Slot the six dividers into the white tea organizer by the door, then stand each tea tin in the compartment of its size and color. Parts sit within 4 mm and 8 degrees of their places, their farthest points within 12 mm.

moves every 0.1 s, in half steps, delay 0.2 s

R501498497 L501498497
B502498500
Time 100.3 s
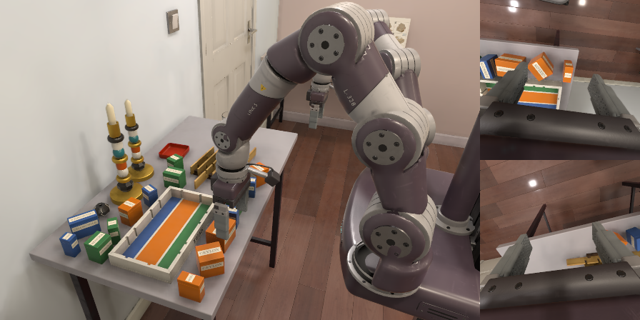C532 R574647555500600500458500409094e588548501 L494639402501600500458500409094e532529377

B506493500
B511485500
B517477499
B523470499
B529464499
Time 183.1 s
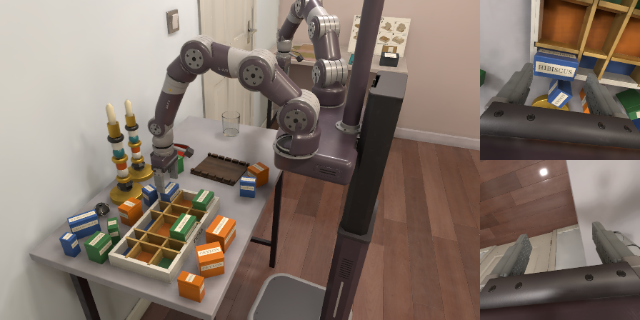C532 R552647663500600500456500410094e565549608 L435677494500600500466500406079e473561482

L490516473
L495512489
hold
hold
hold
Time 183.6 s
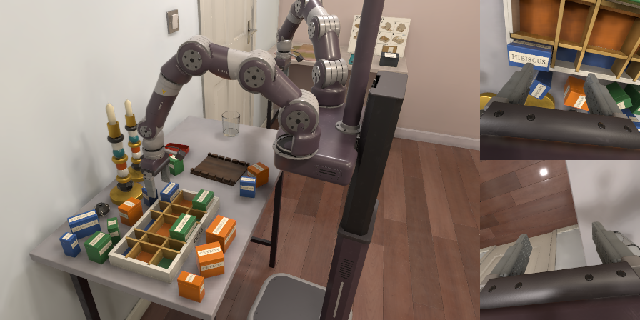C532 R552647663500600500456500410094e565549608 L431677486501600500466500406079e471563478

hold
hold
B505505502
B513515505
B522528509
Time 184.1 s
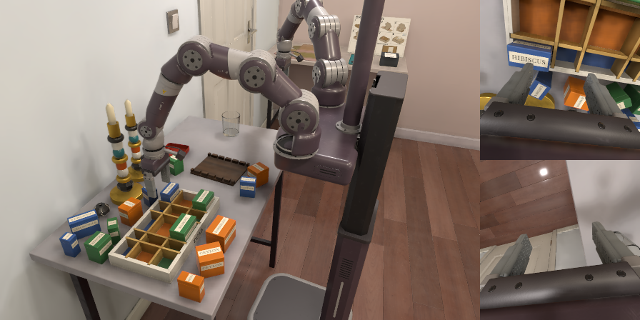C532 R552647663500600500456500410094e564549608 L432677486501600500466500406079e470563477

B530538513
B536544515
B538546516
B537545515
B533540514
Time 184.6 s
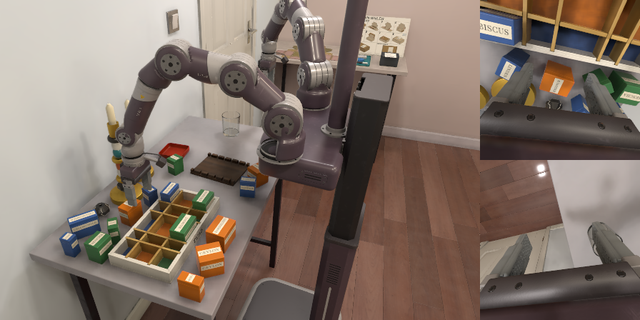C532 R525647651500600500460500408094e537549596 L412677470501600500470500405079e449563462

B527533511
B518522508
hold
hold
hold
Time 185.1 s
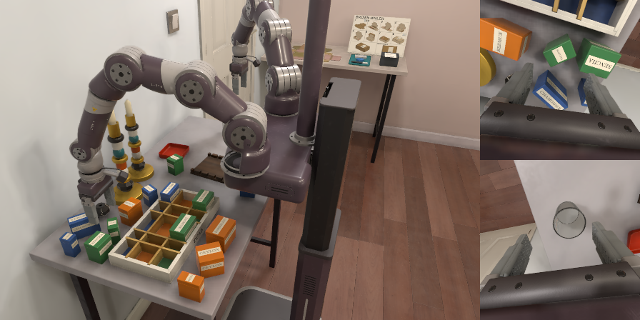C532 R498647640500600500464500407094e517549587 L393678453501600500473501404079e433562449

hold
hold
hold
hold
L503498496
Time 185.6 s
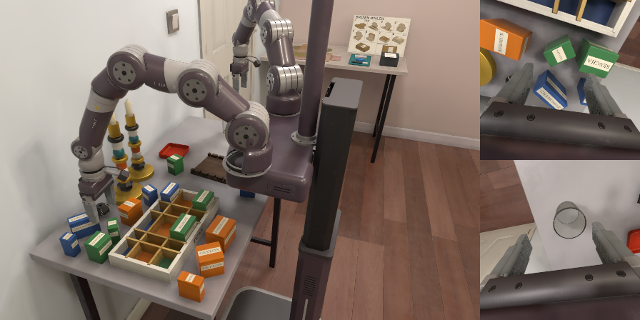C532 R500648641499600500464500407094e517549587 L394677455500600500473500404079e433563450

hold
hold
hold
L488500490500498500500
L474500480500496500467
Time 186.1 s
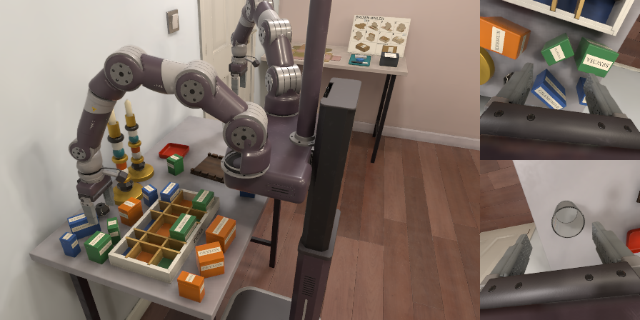C532 R500647641500600500464500407094e517549587 L394677454500600500473500404079e433562450

L450498465500492500500
L429498452500488500500
L418504444500488500500
L423512446501488502500
L445520461501492502500
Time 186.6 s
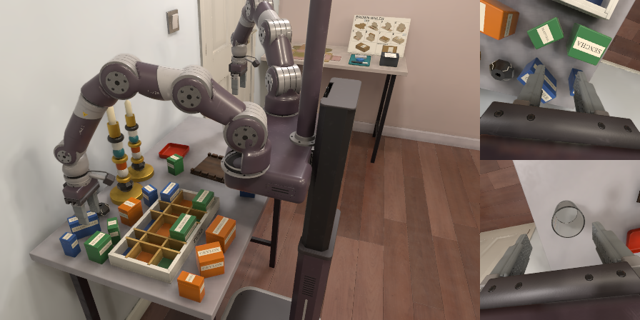C532 R499647641500600500464500407094e517549587 L382677447501600500480500402046e428571444

L468526478501496502500
L488518490499498503500
hold
L502498499
L502498499500500500500
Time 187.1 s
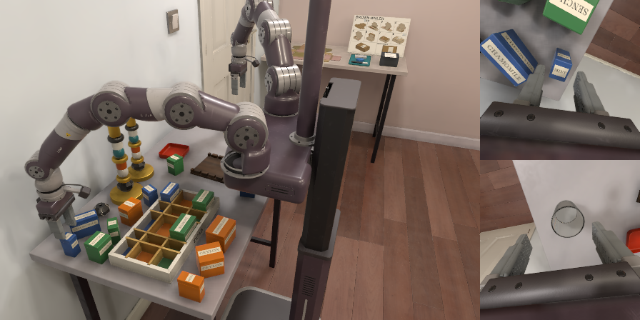C532 R499647641500600500464500407094e517549587 L371682440501600501485501401046e425581441

hold
hold
L499508498500512500500
L499518498500522500500
L499526498500524500500
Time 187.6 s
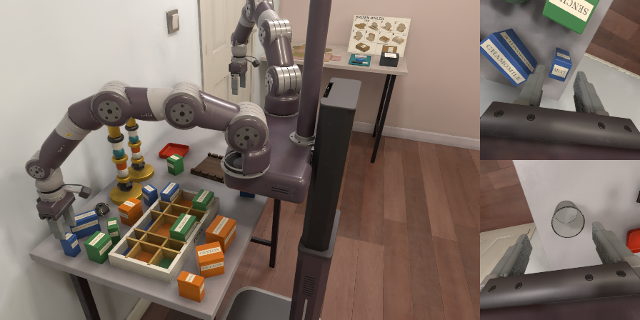C532 R499647641500600500464500407094e517549587 L371682440501600500484501401046e425582441

L499530498500520500500
L502532499501512502500
L502530499
L502518499
hold
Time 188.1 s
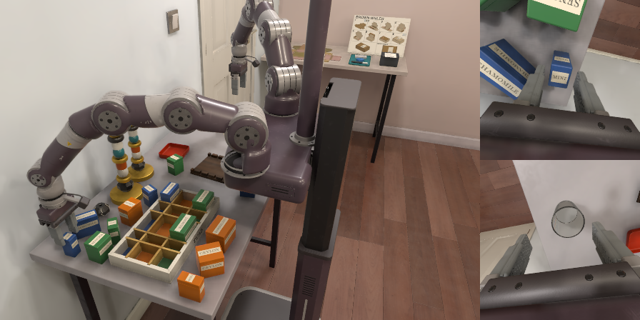C532 R499647641500600500464500407094e517549587 L371690440501600501468501405046e424589440

hold
hold
L501498497500500500460
L501498497500500500460
L502498499500500500460
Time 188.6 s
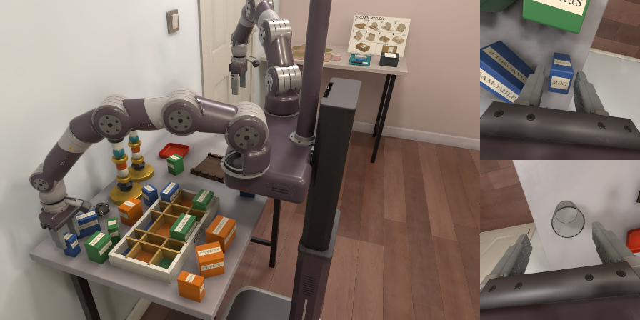C532 R499647641500600500464500407094e517549587 L371692440501600501468501405045e423589440

L502498499500500500490
L502498499500500500490
L502498499500500500490
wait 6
L504498498
hold
L504496498
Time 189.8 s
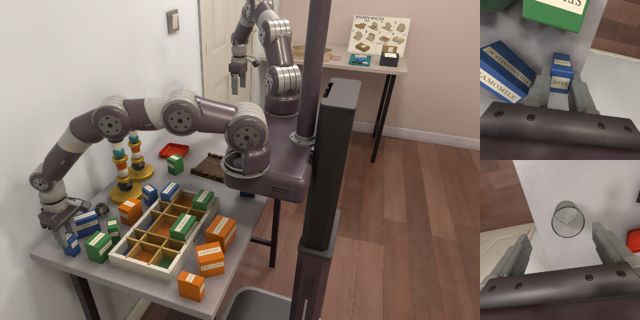C532 R499647641500600500464500407094e517549587 L371692440501600500468501405030e424589441

hold
hold
L502486499
L504468498
L512440501
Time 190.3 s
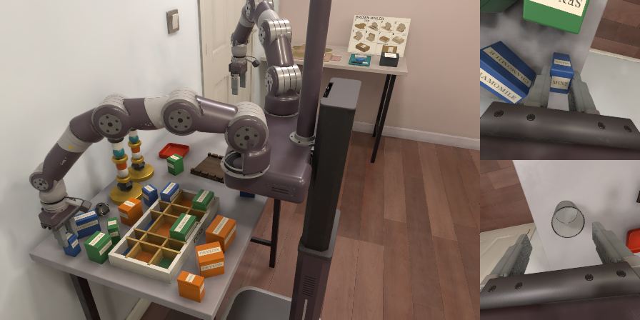C532 R499647641500600500464500407094e517549587 L371690440501600500468501405030e424588441

L524420503
L552408509
L582414513499502498500
L603434515
L616462518501502497500
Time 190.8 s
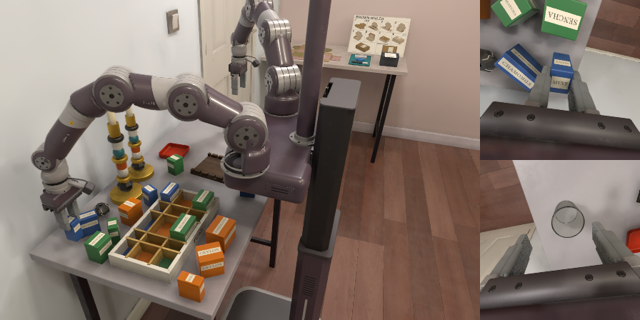C532 R499647641500600500464500407094e517549587 L380672442500600500468500405030e431565442

L619486518501502497500
L616504518501502497500
L609530517501502497500
L599550515
L571550510
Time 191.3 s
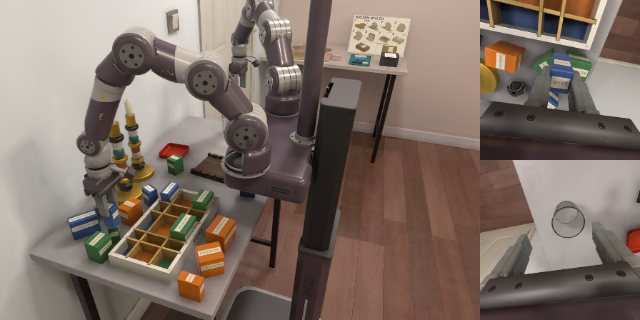C532 R499647641500600500464500407094e517549587 L409669447500600500466500406030e442550445

L540538503
L518520500
hold
hold
hold
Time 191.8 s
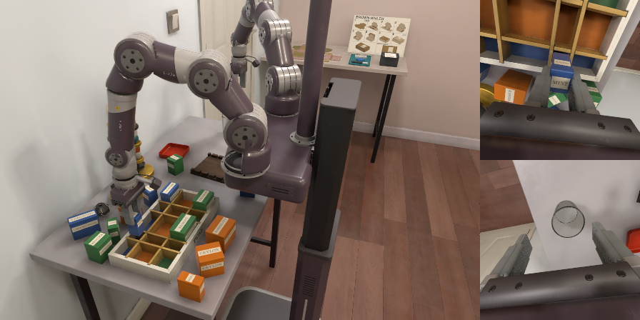C532 R499647641500600500464500407094e517549587 L420678448501600500466500406030e441554446

L501518497
L499536498500502500500
L499542498
L502538499
L502534499
L504528498
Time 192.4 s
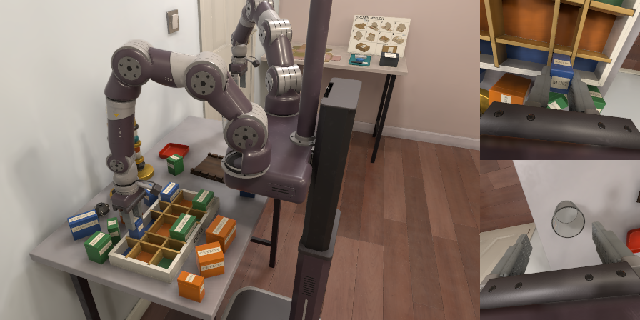C532 R499647641500600500464500407094e517549587 L419685448501600500465500406030e437561447

hold
L503504496
hold
hold
L502498499500500500510
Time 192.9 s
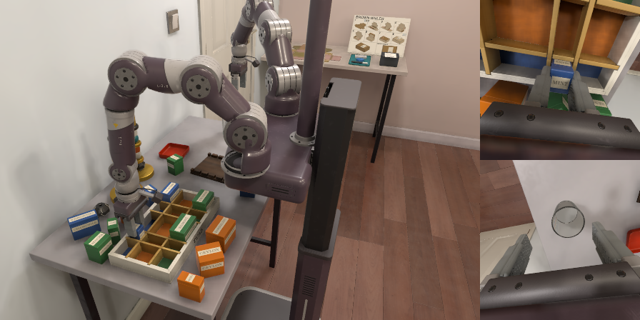C532 R499647641500600500464500407094e517549587 L419690448501600500465500406030e436565447

L502498499500500500508
hold
hold
L501496497
L501484497
L503466501
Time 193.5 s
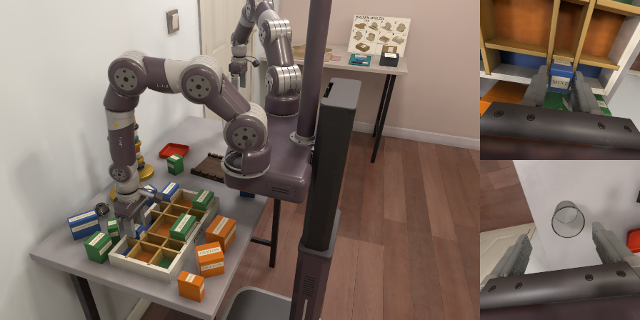C532 R499647641500600500464500407094e517549587 L420690448501600500465500406038e436564447

L505440513
L505420531500502500500
L509424563500506500500
L515442592500508500529
L516468611500510500500
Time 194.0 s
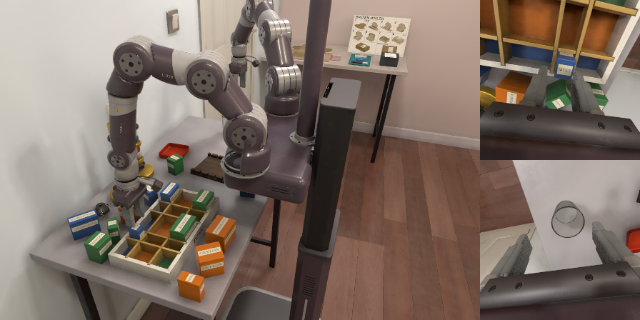C532 R499647641500600500464500407094e517549587 L420676453500600500465500407038e444551451

L517488618502510499500
L518498619502510499500
L516500620502510499500
L518500619502510499500
L520500618504510498500
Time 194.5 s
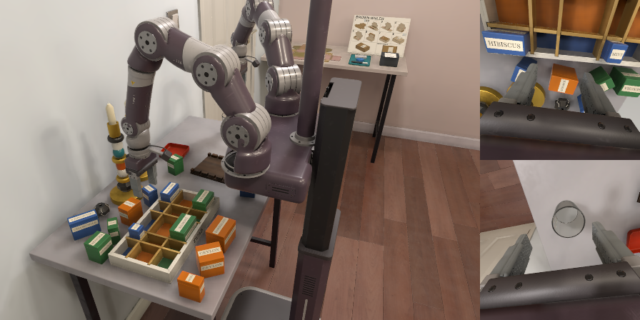C532 R499647641500600500464500407094e517549587 L424670482500600499457499410067e451550471

L518500619504510498500
L518500619502510499500
L518498619503510501500
L518500619503510501500
L518502619502510499500
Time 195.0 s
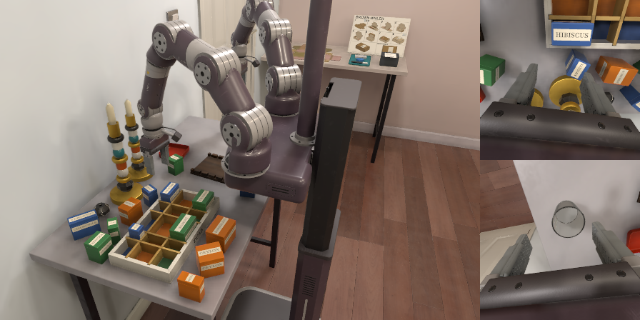C532 R499647641500600500464500407094e517549587 L428671513500600498449499414067e457556488

L518506619502510499500
L517528613503508501500
L516550602503508501500
L512554573502506499500
L506542542
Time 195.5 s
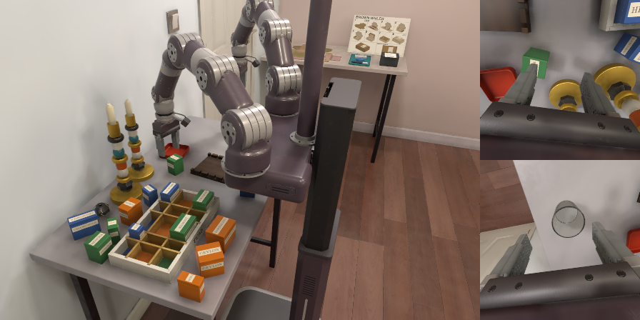C532 R499647641500600500464500407094e517549587 L432675544500600498442499418067e461572504

L504522516504502500500
hold
hold
hold
L502520499500502500500
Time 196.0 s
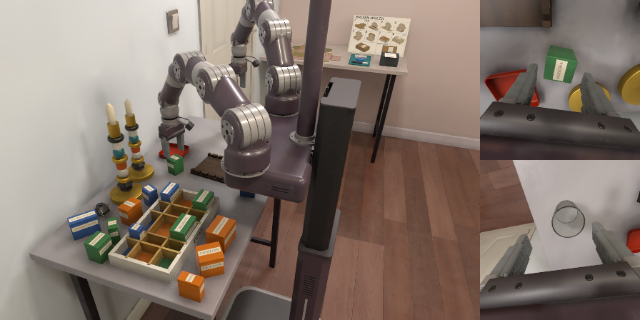C532 R499647641500600500464500407094e517549587 L434682552501600499440500420067e461579507

L503538501500504500500
L504546498
L501538497501502502500
L501522497
L503506496
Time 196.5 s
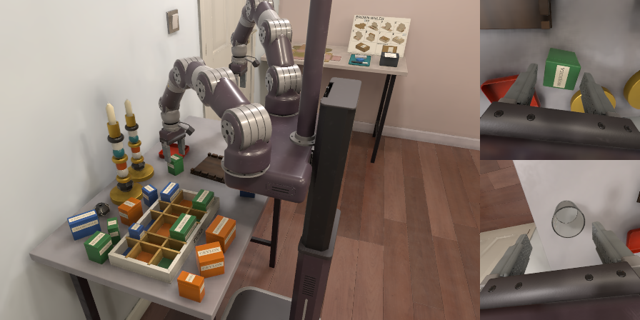C532 R499647641500600500464500407094e517549587 L434690552501600499438500421067e461586508

hold
hold
hold
L501498497500500500460
L501498497500500500460
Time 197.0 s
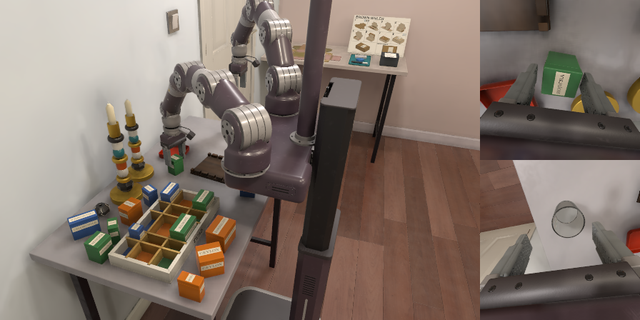C532 R499647641500600500464500407094e517549587 L434691552500600499438500421067e461587508

L501498497500500500460
L501498497500500500490
L501498497500500500490
L501498497500500500490
hold
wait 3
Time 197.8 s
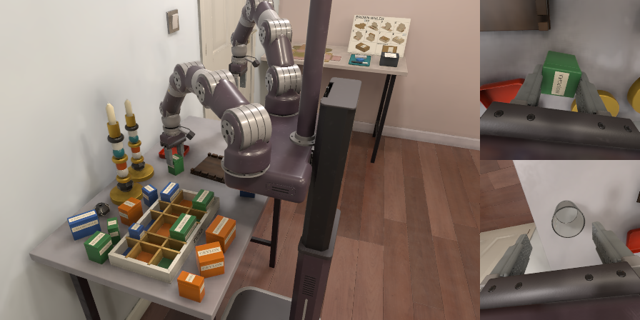C532 R499647641500600500464500407094e517549587 L434691552501600499438500421050e461587508

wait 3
L500498496
hold
hold
L503498496
L503494496
L503480496
L502460495
L507430483500506500500
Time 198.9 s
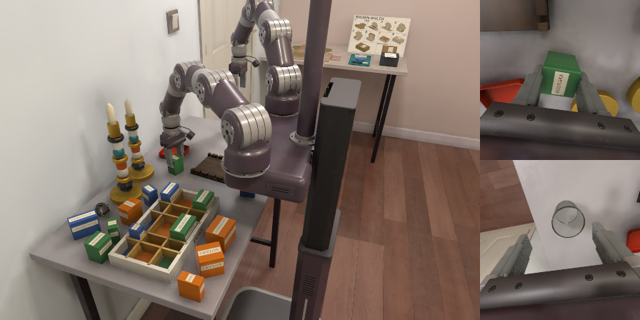C532 R499647641500600500464500407094e517549587 L434690552500600499438500421050e461586508

L512408464500516500500
L524404430500530500500
L536416397499542498500
L543448380497550499500
L544476375497554499500
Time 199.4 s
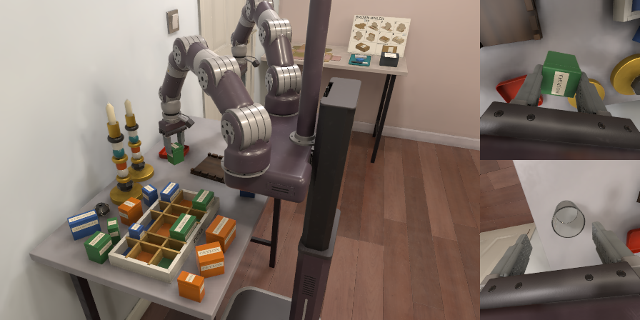C532 R499647641500600500464500407094e517549587 L438670539500600501424500435050e464561499

L543494373497554499500
Re499504503 L543498373497554499500e505454454
L543500373497554499500
L543500373497554499500
L545500372497556499500
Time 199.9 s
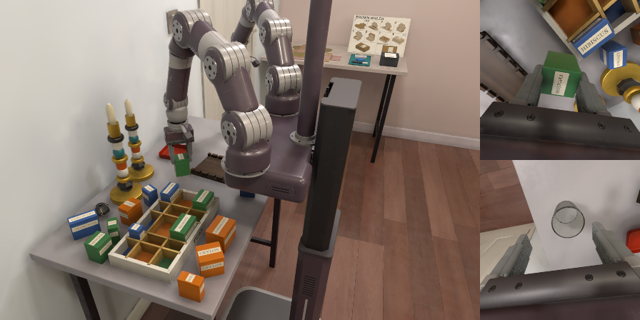C532 R499647641500600500464500407094e517549587 L449667507500600500402500478050e467546485

L543500373498556501500
L542500375498554501500
L540500388497548499500
L529510419499536498500
L517518450500520500500
